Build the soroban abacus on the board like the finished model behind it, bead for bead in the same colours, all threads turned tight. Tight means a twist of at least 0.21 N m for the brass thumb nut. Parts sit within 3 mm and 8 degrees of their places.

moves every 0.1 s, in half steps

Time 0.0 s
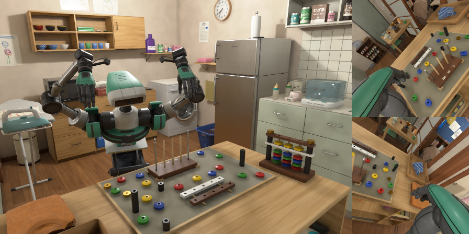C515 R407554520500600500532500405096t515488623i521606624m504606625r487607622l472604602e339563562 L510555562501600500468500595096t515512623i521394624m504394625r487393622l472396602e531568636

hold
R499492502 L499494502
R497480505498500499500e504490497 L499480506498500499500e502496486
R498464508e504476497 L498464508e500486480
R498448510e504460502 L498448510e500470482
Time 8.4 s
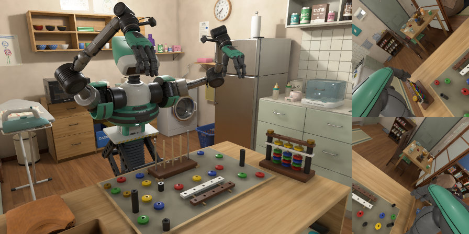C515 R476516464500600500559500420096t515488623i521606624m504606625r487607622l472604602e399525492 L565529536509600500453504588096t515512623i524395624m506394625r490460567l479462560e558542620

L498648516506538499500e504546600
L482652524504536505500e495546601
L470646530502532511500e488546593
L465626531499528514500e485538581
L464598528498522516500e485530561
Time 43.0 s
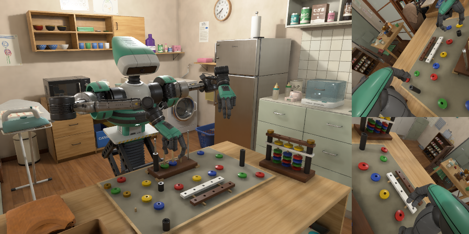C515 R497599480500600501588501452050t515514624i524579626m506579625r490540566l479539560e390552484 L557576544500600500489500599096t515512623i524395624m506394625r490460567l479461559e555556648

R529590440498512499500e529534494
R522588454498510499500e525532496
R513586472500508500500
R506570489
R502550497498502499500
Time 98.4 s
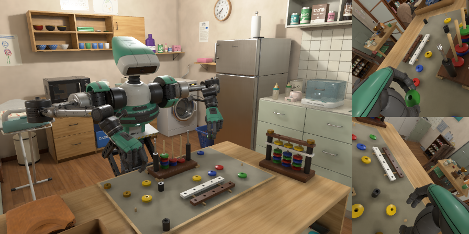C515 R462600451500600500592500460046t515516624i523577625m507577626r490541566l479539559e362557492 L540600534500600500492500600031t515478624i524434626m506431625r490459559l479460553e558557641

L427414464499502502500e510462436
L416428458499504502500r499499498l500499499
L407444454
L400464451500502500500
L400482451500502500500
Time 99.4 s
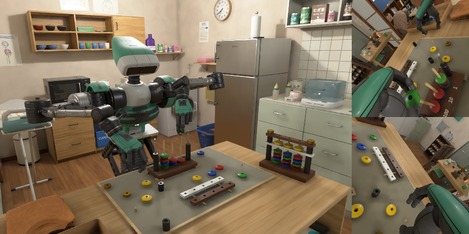C515 R462600451500600500592500460046t515516624i523577625m507577626r490541566l479539559e362557492 L504587517500600500495500600031t515478624i524433626m506431625r490458556l478458551e558546608

hold
hold
L500500500500502500500
hold
L500500500
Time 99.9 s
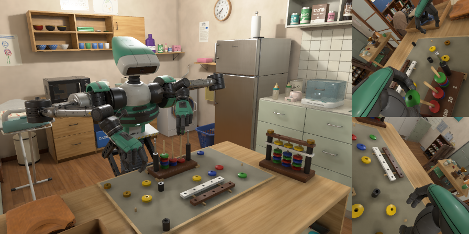C515 R462599451500600500592500460046t515516624i523577625m507577626r490541566l479539559e362557492 L504590517500600500496500600031t515478624i524433626m506431625r490458556l478458551e558547608

L499502502
L497506500
L496510499
L498512499
L500512500
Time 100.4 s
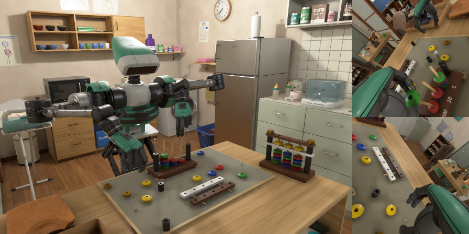C515 R462599451500600500592500460046t515516624i523577625m507577626r490541566l479539559e362557492 L504591517500600500496500600031t515478624i524433626m506431625r490458556l478458551e558548607

L500514500
L500524500
L500542500
L500562500
L500578500e504528498
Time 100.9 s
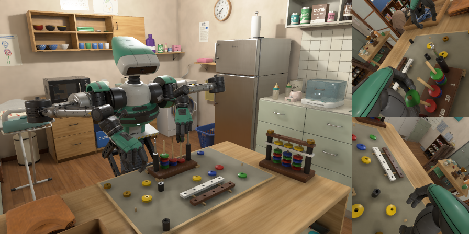C515 R462599451500600500592500460046t515516624i523577625m507577626r490541566l479539559e362557492 L504600517500600500496500600031t515478624i524433626m506431625r490458556l478458551e558551607

L500576500e502526497
L500560500e501522496
L499536502e501514498
L499516502
hold
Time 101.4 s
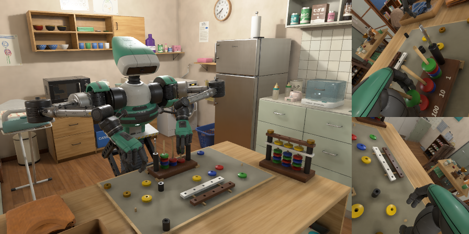C515 R462600451500600500592500460046t515516624i523577625m507577626r490541566l479539559e362557492 L504613517500600500496500600031t515478624i524433626m506431625r490458556l478458551e559556606

L500498500
hold
Lt501488498i499506498m500504499r500499500
L500500500t500496500i500502500m500501500
L500502500t500501500i500499500m500499500r500501500
Lt500501500i500499500m500499500r500501500
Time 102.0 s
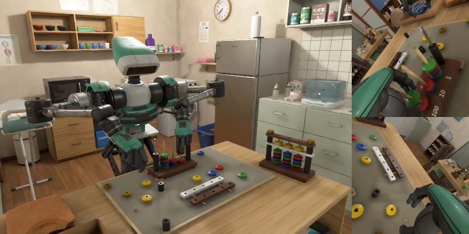C515 R462599451500600500592500460046t515516624i523577625m507577626r490541566l479539559e362557492 L504613517500600500496500600034t515479625i524432626m506430625r490458556l478458551e559556606

Lt500502500i500498500m500498500
Lt500502500i500497500m500498500
L500496500t500505500i500493500m500494500r500500501l500501501
L500482500t500507500i500489500m500492500r500501502l500502504
L500464500t500504500i500491500m500494500r500501506l500501503
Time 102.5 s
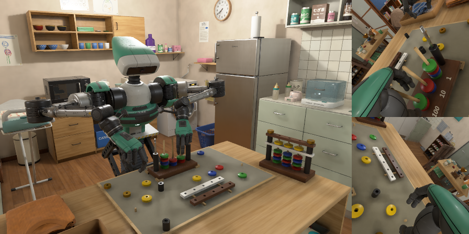C515 R462600451500600500592500460046t515516624i523577625m507577626r490541566l479539559e362557492 L504612517500600500496500600044t515484625i524425626m506424625r490459557l478459553e559556606

L500432500r500501504l501502503
L500406503i500499500m500499500r500500503l501501504
L502390504r500500502l501501504e494454508
L506392509500498500500r500500502l500499503e493452512
L523416529r500500502l500500502
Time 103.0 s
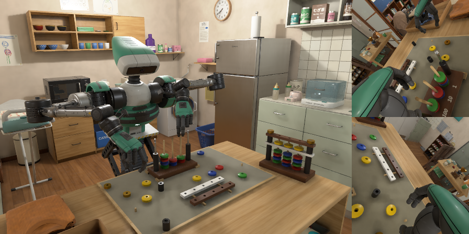C515 R462599451500600500592500460046t515516624i523577625m507577626r490541566l479539559e362557492 L505588518500600499495501600050t515486625i524421626m506421625r490460563l478461559e558547609

L542446554r500500502
L560480577r500500502
L569502588502498501500r500500502
L569528588
L564548582501496498500
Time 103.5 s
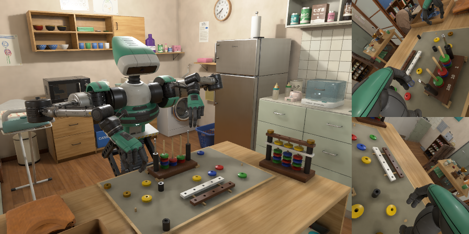C515 R463599452500600500592500460046t515516624i523577625m507577626r490541566l479539559e362557492 L520586537500600499494501600050t515486625i524421626m506421625r490460566l478461559e559551633

L555572570501496498500
L546588559
L537602547502498501500
L530606537
L521604525501498498500
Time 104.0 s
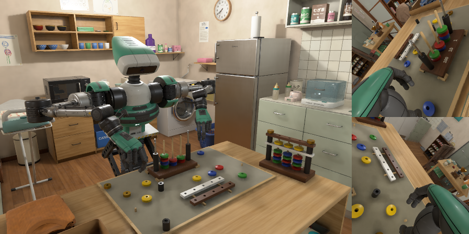C515 R462599452500600500592500460046t515516624i523577625m507577626r490541566l479539559e362557492 L529607549499600500492500600050t515486625i524421626m506421625r490460566l478461559e552561655

L513594517501498498500
L506574509
L502552504
L500526500
L500508500
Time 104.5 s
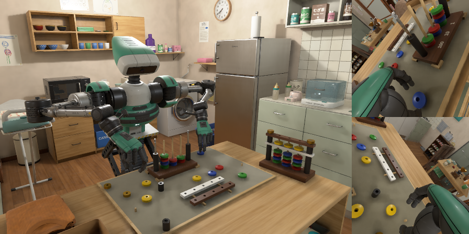C515 R463599451500600500592500460046t515516624i523577625m507577626r490541566l479539559e362557492 L531624551500600500491500600050t515486625i524421626m506421625r490460566l478461559e551563657

hold
hold
L496514502t500495500i500506500m500505500
L493530502
L494536501t500495500i500506500m500505500
L497528500t500495500i500507500m500505500
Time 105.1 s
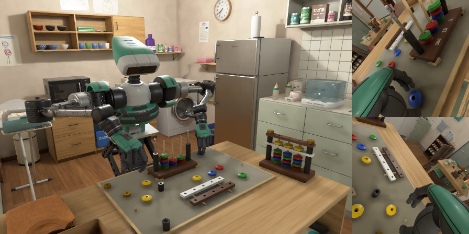C515 R462599452500600500592500460046t515516624i523577625m507577626r490541566l479539559e362557492 L530628551500600500491500600042t515482625i524426626m506425625r490460566l478461559e552564656

L500518500t500495500i500507500m500505500
Lt500495500i500507500m500505500
Lt500499500i499508500m500505500
Lt500495499i499504499m500501500
Lt501489498i499505498m500503499r500500498l501499498
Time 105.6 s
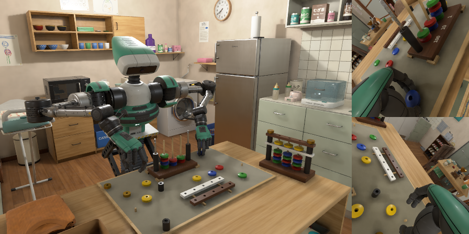C515 R462599451500600500592500460046t515516624i523577625m507577626r490541566l479539559e362557492 L530631551500600500491500600033t515480625i524434627m506431626r490460566l478461559e552564656

L500496503t502482496i499506498m500504498r500500497
L500484500t501488497i499505498m500504498l501499497
L498464499r500500497
L495438494i499506498r500500497l500500498
L489416487l500500498
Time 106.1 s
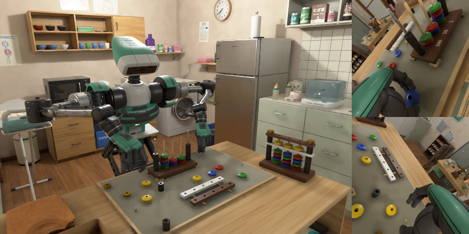C515 R463599451500600500592500460046t515516624i523577625m507577626r490541566l479539559e362557492 L530624551500600500491500600031t515477624i524433625m506430625r490460562l479460556e552563656

L479402475500502500500r500500497l500500498
L472398464e524476453
L469398457500502500500t501488498i499507499m500505499r500499497l500499498e527468440
L469398455500502500500l500499498
L464402454502504501500t502487497r500499498l500499498
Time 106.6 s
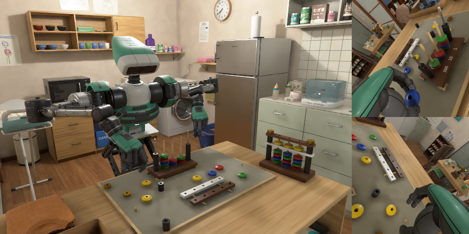C515 R462600451500600500592500460046t515516624i523577625m507577626r490541566l479539559e362556492 L524600542500600500492500600031t515477624i524433626m506430625r490459558l478459553e556557645

L461406449i499507498m500506498r500499498l500499498
L453418438499502502500
L445434430499502502500e507452396
L441456422r499499499e497456393
L439480421500502500500e491464391
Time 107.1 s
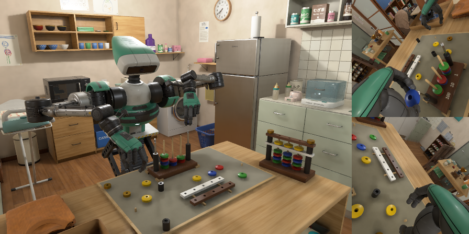C515 R463599451500600500592500460046t515516624i523577625m507577626r490541566l479539559e362556492 L512581527500600500494500600031t515477624i524433626m506430625r490458556l478458551e559546621

L451516434500502500500t501486497i499508498e491488414
L468538456r500499500e494502448
L486550482
L496538495
L500522500
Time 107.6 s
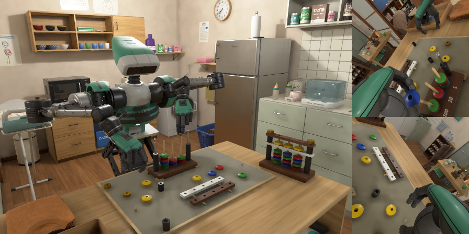C515 R462600451500600500592500460046t515516624i523577625m507577626r490541566l479539559e362557492 L504588517500600501495499600031t515477624i524433626m506430625r490457556l478458551e558546608

hold
hold
hold
hold
L499504502
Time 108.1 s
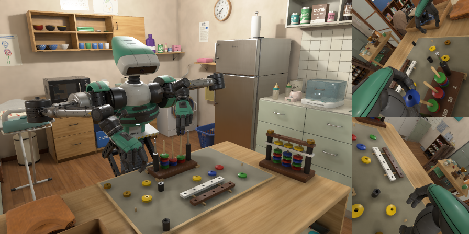C515 R462599451500600500592500460046t515516624i523577625m507577626r490541566l479539559e362557492 L504590517500600500495500600031t515477624i524433626m506430625r490457556l478458551e558547608

L497508500
L497512500
L500510500
L500512500
L500516500
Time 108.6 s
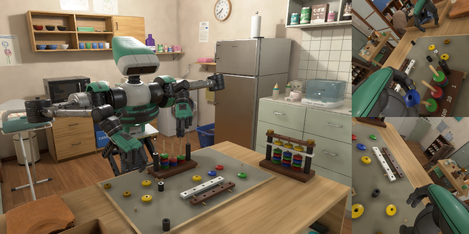C515 R462599451500600500592500460046t515516624i523577625m507577626r490541566l479539559e362557492 L504593517500600500495500600031t515477624i524433626m506430625r490457556l478458551e558548608

L500534500
L500552500
L500572500e502522497
L500580500
L500568500
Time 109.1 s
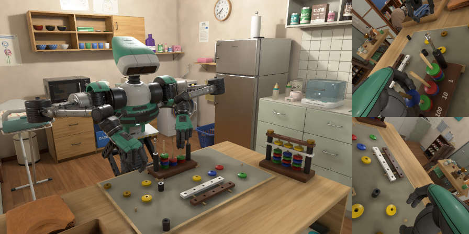C515 R462599451500600500592500460046t515516624i523577625m507577626r490541566l479539559e362557492 L504608517500600501495499600031t515477624i524433626m506430625r490457556l478458551e559553607

L500550500
L502526501
hold
hold
L500500500t501489498i499506498m500505498
Lt500496500i500502500m500502500
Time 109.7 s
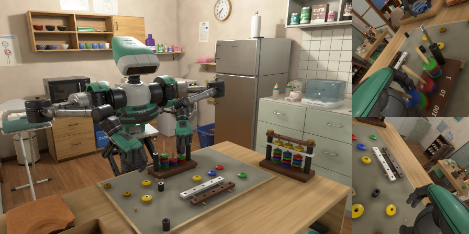C515 R462599451500600500592500460046t515516624i523577625m507577626r490541566l479539559e362557492 L504613517500600500495500600031t515477624i524433626m506430625r490457556l478458551e559556607

Lt500501500i500499500m500499500
L500500500t500501500i500498500m500498500
Lt500501500i500498500m500498500
L500498500t500502500i500497500m500497500
L500484500t500505500i500493500m500494500r500501501l500501501
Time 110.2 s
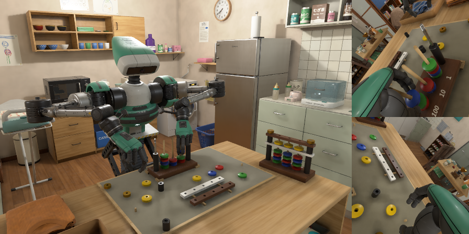C515 R462599451500600500592500460046t515516624i523577625m507577626r490541566l479539559e362557492 L504613517500600500495500600036t515480624i525430626m506428625r490457556l478458551e559556607

L500466500t500508500i499490500m500493500r500500503l500500503
L499436502t500505500r500502506l500501504
L499412502r500501504l501503504
L500394500r500503504l501502505e495454506
L506392499r500502504e492452504
